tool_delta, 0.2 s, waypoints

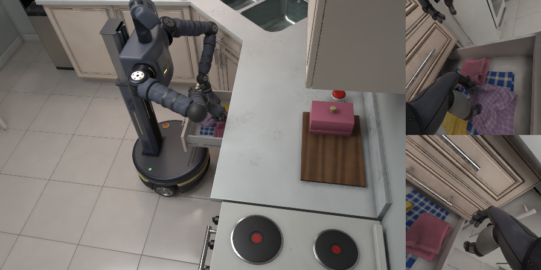R -72 1504 1355, 7 100 -2, 98 -7 -21, 44, tips 15 17 125, 24 76 126, 6 76 125, -10 40 66, -22 40 59. L -125 1650 1556, -3 100 2, -56 -3 83, 31, tips 15 -23 124, 24 -70 125, 6 -70 125, -10 -40 66, -21 -39 60. Base. Camera 2196, -9 77 64, 99 11 0

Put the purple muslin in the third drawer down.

R500500500500500500499t500500500i500500500m500500500r500500500l500500500 L498511500499500485501t500500500i500500500m500500500r500500500l500500500 B500500500
